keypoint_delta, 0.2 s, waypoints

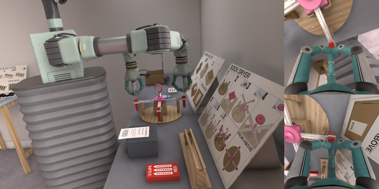R 177 311 930, 0 100 0, 88 0 -47, 0, tips 0 -8 132, 7 4 133, -7 4 132. L -73 311 956, 0 100 0, 4 0 -100, 0, tips 0 7 132, 7 -5 133, -6 -5 132. Base. Camera 431, -4 31 95, 99 12 0

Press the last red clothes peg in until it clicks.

R500523497499500502499500502t500502499i498498498m503499498 L498524501500500499499501499t500499499i497501498m503501499 B500500500
